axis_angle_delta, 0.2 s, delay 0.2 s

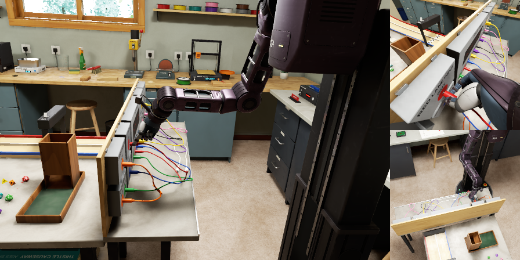R 472 -252 189, 46 36 -81, 12 -93 -35, 1, tips 18 29 104, 16 49 106, 6 38 53, -9 36 47, -18 35 43. Base. Camera 355 652 611, -9 -92 -38, -100 7 6

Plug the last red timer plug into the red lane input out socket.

position: 0.1 0.1 0.0; rotation: 0.26 -0.92 0.28 0.3; gripper: 0.4; thumb: 0.1 -0.3 0.0; index: 0.2 0.3 0.0; middle: 0.0 0.0 0.1; ring: 0.0 0.0 0.0; little: 0.1 -0.1 0.1
base: 0.0 0.0 0.0
